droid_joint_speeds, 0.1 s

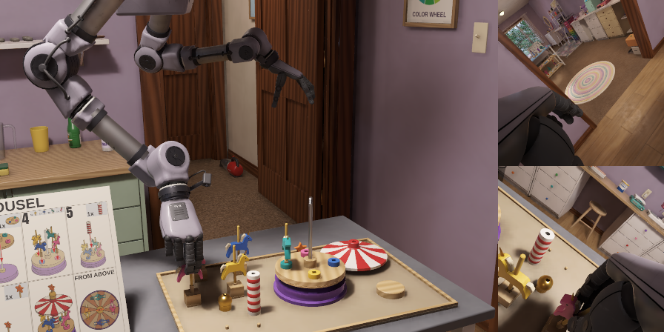R joints -51 -4 97 -51 -45 107, 63 -327 94, -2 6 -100, 30 -95 -6, 6, tips 15 35 124, 21 58 125, 5 56 126, -11 40 59, -27 38 54. L joints -29 31 131 12 -59 25, 359 351 311, 7 0 -100, -100 -2 -7, 96, tips 15 12 123, 26 -105 124, 5 -106 125, -16 -106 122, -40 -102 103. Torso joints 736. Base. Camera 139 -1402 612, 4 96 -28, 100 -5 -2

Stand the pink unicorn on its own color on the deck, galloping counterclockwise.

[-0.20, -0.04, 0.45, 0.14, -0.06, -0.42, 1.00, 0.000, 0.000, 0.000, 0.000, 0.000, 0.000, 0.000, 0.000, 0.000, 0.000, 0.000, 0.000, 0.000, 0.000, 0.000, 0.00, -0.01, 0.00, 0.00, 0.00, -0.01, 0.00, 0.000, 0.000, 0.000, 0.000, 0.000, 0.000, 0.000, 0.000, 0.000, 0.000, 0.000, 0.000, 0.000, 0.000, 0.000, 0.000, 0.000, 0.000, 0.00]
